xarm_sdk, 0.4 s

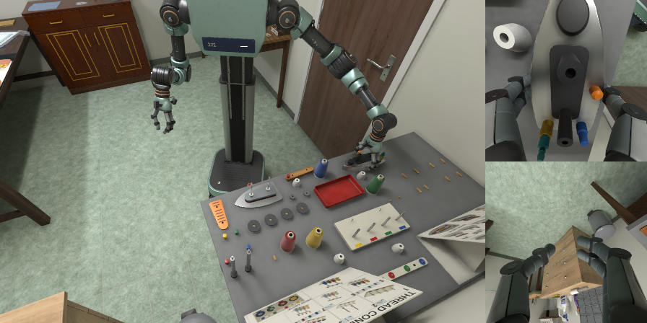R 390 -277 188, 39 -11 -91, 36 93 5, 32, tips 0 -25 145, 12 24 147, -12 24 147. L 327 687 30, 0 1 -100, -89 -46 0, 98, tips 0 59 146, 12 -55 147, -12 -57 147. Base. Camera 1185 195 942, -64 -8 -76, -12 99 0
right.set_servo_cartesian([390.1, -277.3, 188.4, 177.1, 23.8, 157.4])
right.set_gripper_position(217)
right.move_thumb(0.0, -25.2, 145.1)
right.move_index(11.5, 24.0, 146.6)
right.move_middle(-11.5, 24.0, 146.6)
left.set_servo_cartesian([326.5, 687.0, 30.4, -179.9, 0.6, -62.8])
left.set_gripper_position(659)
left.move_thumb(0.0, 58.9, 146.0)
left.move_index(11.5, -54.9, 146.8)
left.move_middle(-11.5, -57.1, 146.8)
base.move(0.0, 0.0, 0.0)

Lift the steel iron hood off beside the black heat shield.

right.set_servo_cartesian([390.1, -276.8, 188.7, 177.0, 23.7, 157.4])
right.set_gripper_position(218)
right.move_thumb(0.0, -25.5, 145.2)
right.move_index(11.5, 24.4, 146.7)
right.move_middle(-11.5, 24.4, 146.7)
left.set_servo_cartesian([325.8, 687.1, 48.2, -180.0, 0.6, -62.8])
left.set_gripper_position(724)
left.move_thumb(0.0, 64.4, 146.0)
left.move_index(11.5, -60.0, 146.7)
left.move_middle(-11.5, -63.3, 146.6)
